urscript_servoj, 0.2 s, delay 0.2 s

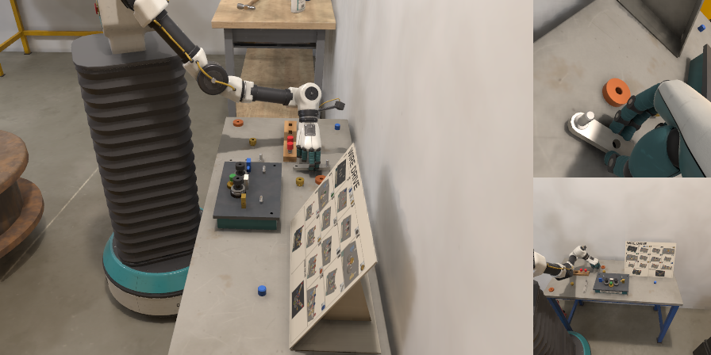R joints 29 16 47 -22 -85 104, 454 -492 820, 0 0 -100, -33 -94 0, 18, tips 15 30 124, 24 62 125, 7 63 125, -10 40 62, -21 39 56. Torso joints 443. Base. Camera -140 -1705 1696, 28 77 -57, 94 -34 0
servoj([0.5125, 0.2814, 0.8242, -0.3886, -1.4855, 1.8140])
rq_move(208)
set_thumb([0.015, 0.030, 0.124])
set_index([0.024, 0.062, 0.125])
set_middle([0.007, 0.063, 0.125])
set_ring([-0.010, 0.040, 0.062])
set_little([-0.021, 0.039, 0.056])
set_torso([0.443])
set_base([0.000, 0.000, 0.0000])

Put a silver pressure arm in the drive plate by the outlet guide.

servoj([0.3208, 0.3819, 1.2278, -0.2798, -1.4656, 1.4347])
rq_move(248)
set_thumb([0.016, 0.041, 0.121])
set_index([0.023, 0.056, 0.123])
set_middle([0.006, 0.057, 0.123])
set_ring([-0.010, 0.040, 0.058])
set_little([-0.021, 0.039, 0.053])
set_base([0.000, 0.000, 0.0004])
